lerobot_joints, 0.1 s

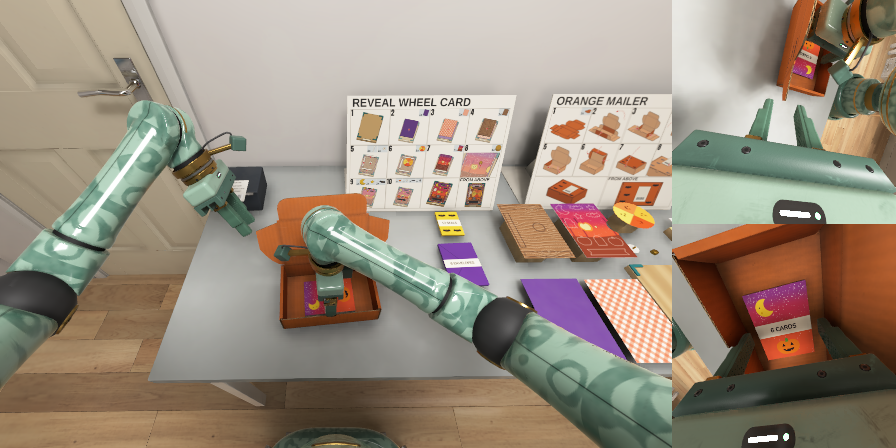R joints 46 4 -62 88 82 -128 14, 417 16 35, 0 1 -100, 100 10 0, 89. L joints 53 30 -33 86 130 -136 10, 496 179 169, -21 -46 -87, -95 -11 29, 30. Torso joints 312. Base. Head 0 51. Camera 153 0 592, 63 0 -78, 0 -100 0
{"right_j1.pos": 46.3, "right_j2.pos": 3.5, "right_j3.pos": -61.7, "right_j4.pos": 87.5, "right_j5.pos": 81.6, "right_j6.pos": -128.0, "right_j7.pos": 13.8, "right_grip.pos": 81, "left_j1.pos": 53.3, "left_j2.pos": 30.1, "left_j3.pos": -32.9, "left_j4.pos": 86.4, "left_j5.pos": 129.5, "left_j6.pos": -135.9, "left_j7.pos": 10.2, "left_grip.pos": 28, "t1.pos": 312.3, "forward.pos": 0.0, "left.pos": 0.0, "turn_left.pos": 0.0, "pan.pos": 0.1, "tilt.pos": 50.9}

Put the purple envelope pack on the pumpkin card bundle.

{"right_j1.pos": 51.1, "right_j2.pos": 4.6, "right_j3.pos": -62.0, "right_j4.pos": 92.7, "right_j5.pos": 93.7, "right_j6.pos": -137.6, "right_j7.pos": 24.9, "right_grip.pos": 81, "left_j1.pos": 53.3, "left_j2.pos": 30.1, "left_j3.pos": -32.9, "left_j4.pos": 86.3, "left_j5.pos": 129.5, "left_j6.pos": -135.9, "left_j7.pos": 10.1, "left_grip.pos": 28, "t1.pos": 312.4, "forward.pos": 0.0, "left.pos": -0.1, "turn_left.pos": 0.0, "pan.pos": 0.1, "tilt.pos": 50.9}
